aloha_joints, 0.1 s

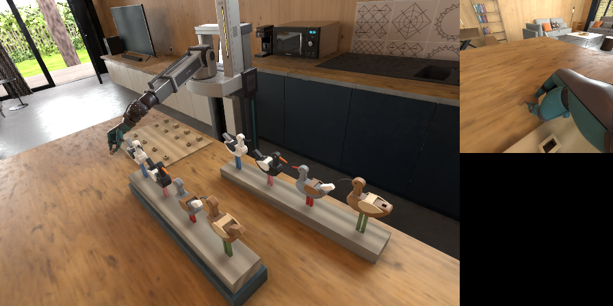R joints -14 79 110 -40 -38 106, 790 126 952, 53 35 -77, 56 -83 2, 0, tips 16 40 122, 15 66 123, 6 34 79, -8 30 71, -17 31 63. Torso joints 708. Base. Camera 1129 1298 1541, -58 -61 -54, -67 73 -11
[-0.244, 1.379, 0.110, -0.705, -0.657, 1.856, 0.00, 0.016, 0.040, 0.122, 0.015, 0.066, 0.123, 0.006, 0.034, 0.079, -0.008, 0.030, 0.071, -0.017, 0.031, 0.063, 0.708, 0.000, 0.000, 0.000]

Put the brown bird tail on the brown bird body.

[-0.242, 1.421, 0.098, -0.759, -0.745, 1.868, 0.00, 0.016, 0.045, 0.120, 0.015, 0.062, 0.123, 0.006, 0.033, 0.078, -0.008, 0.030, 0.070, -0.017, 0.031, 0.064, 0.708, 0.000, 0.000, 0.000]
